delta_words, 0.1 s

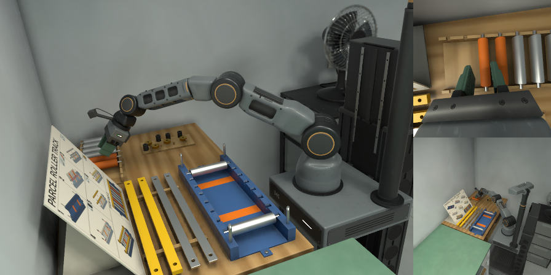R -400 527 1112, -64 76 -14, -34 -12 93, 34. Base. Camera 616, -3 42 91, 100 8 0

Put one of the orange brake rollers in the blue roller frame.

R left 10 down 16 away 3 tipnear 3 cw 4
